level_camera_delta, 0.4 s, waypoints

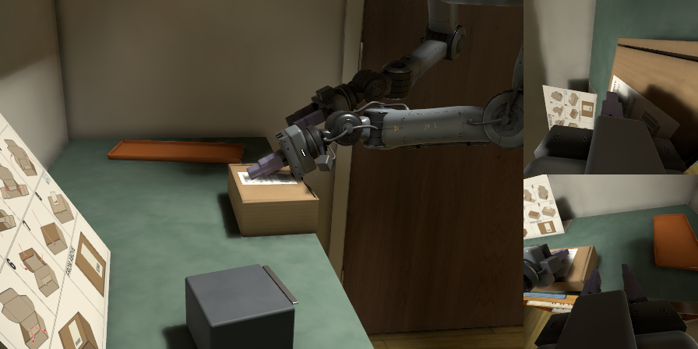R 89 302 1242, -87 41 -29, -32 0 95, 40. L -8 357 1038, -89 43 -16, 42 90 7, 0. Base. Camera 1242, 1 33 94, 100 -2 0

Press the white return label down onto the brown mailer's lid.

R500500500 L503495501500500499501 B500500500
